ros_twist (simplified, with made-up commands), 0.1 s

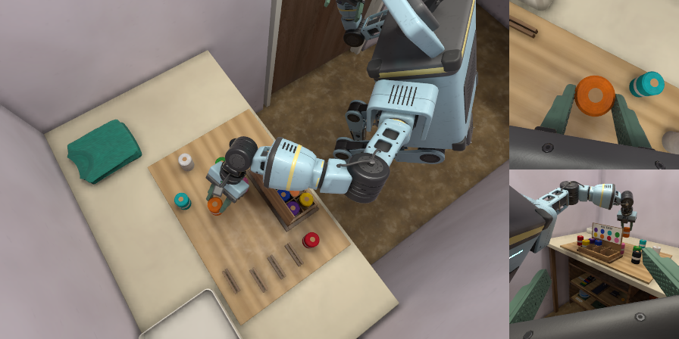R 371 -61 243, -12 99 3, 95 11 28, 110. L 508 710 157, 19 53 -83, 94 -33 1, 44. Base. Camera 336 867 1051, 11 -31 -94, -93 -38 1

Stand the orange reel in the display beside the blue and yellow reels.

right_twist: {linear: {x: 0.000, y: 0.000, z: 0.000}, angular: {x: 0.00, y: 0.00, z: 0.00}}
right_gripper: {position: 0.110}
left_twist: {linear: {x: -0.128, y: -0.114, z: 0.168}, angular: {x: 0.01, y: -0.02, z: 0.33}}
left_gripper: {position: 0.035}
cmd_vel: {linear: {x: 0.000, y: 0.000}, angular: {z: 0.00}}
